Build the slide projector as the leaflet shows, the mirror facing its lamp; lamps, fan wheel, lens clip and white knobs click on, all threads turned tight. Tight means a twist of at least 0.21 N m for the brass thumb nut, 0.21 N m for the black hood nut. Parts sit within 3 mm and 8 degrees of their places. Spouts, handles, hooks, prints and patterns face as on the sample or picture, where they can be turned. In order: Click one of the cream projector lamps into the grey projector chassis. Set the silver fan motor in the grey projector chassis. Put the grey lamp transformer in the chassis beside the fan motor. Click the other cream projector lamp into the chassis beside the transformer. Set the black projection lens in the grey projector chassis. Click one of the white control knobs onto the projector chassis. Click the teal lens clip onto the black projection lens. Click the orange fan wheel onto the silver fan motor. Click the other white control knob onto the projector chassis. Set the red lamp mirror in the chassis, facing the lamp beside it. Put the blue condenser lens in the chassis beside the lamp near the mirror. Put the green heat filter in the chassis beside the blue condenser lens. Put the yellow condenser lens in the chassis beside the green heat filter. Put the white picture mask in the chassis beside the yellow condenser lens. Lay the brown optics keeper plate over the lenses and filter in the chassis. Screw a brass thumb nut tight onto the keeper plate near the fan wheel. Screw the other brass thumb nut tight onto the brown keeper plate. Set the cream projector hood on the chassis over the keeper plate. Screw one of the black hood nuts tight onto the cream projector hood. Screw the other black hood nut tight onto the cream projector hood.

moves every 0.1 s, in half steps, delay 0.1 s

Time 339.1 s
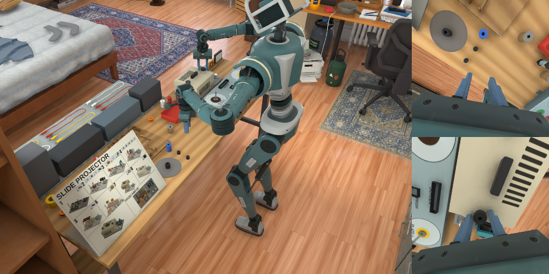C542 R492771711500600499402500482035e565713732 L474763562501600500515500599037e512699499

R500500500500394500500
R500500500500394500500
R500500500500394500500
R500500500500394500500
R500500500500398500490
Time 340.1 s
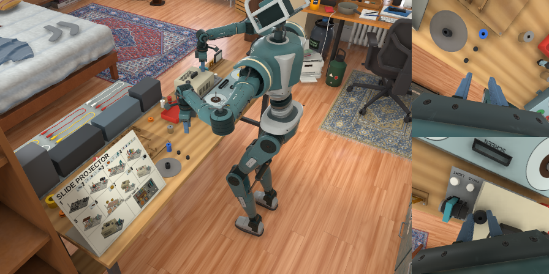C542 R492771710501600499507499400028e564710732 L474763562501600500515500599037e512699499

hold
hold
R500500502500544500500
R500500502500588500500
R500500502500606500500
R500500500500608500500
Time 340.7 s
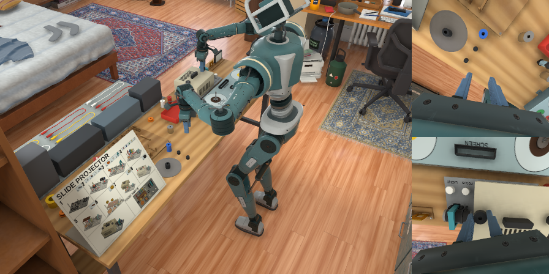C542 R492771710500600499458499409028e564711732 L474763562501600500515500599037e512699499

R500500500500606500500
R500500500500606498500
R500500500500606498500
R500500500500606500500
R500500500500606500500
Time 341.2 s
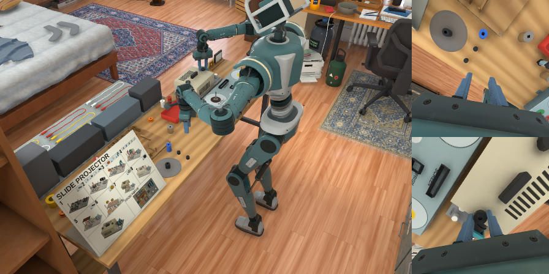C542 R492771711500600499401500484028e565713732 L474763562501600500515500599037e512699499

R500500500500608500500
R498500500500608500500
R498500500500606500500
R498500500500606500500
R498500500500606500500
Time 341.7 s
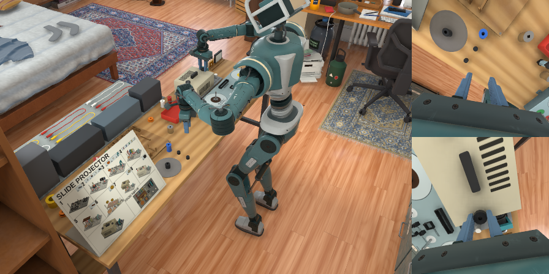C542 R493771711500600499432501573028e565715732 L474763562501600500515500599037e512699499

R498500501500606500500
R498500501500606500500
R498500501500606500500
R498500501500608500500
R498500501500606500500
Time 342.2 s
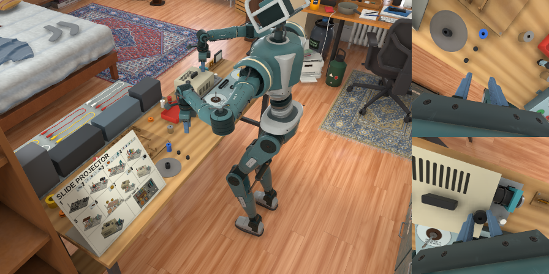C542 R493771710500600499523501597028e565717731 L474763562501600500515500599037e512699499

R498500501500606500500
R498500501502606500500
R497500503502606499500
R497500503500606500500
R499500504500606500500
